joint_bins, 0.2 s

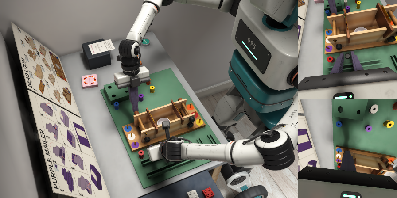R joints 99 27 -110 77 -66 61 -51, 557 -77 92, 5 33 -94, -100 -6 -7, 0. L joints 99 33 -130 83 -36 37 108, 522 86 25, 3 -57 -82, -100 -5 0, 29. Torso joints 324. Base. Camera 758 681 1114, -20 -60 -78, -95 32 0

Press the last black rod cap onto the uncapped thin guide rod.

128 128 128 128 128 128 128 0 128 128 128 128 128 128 128 17 128 128 128 128
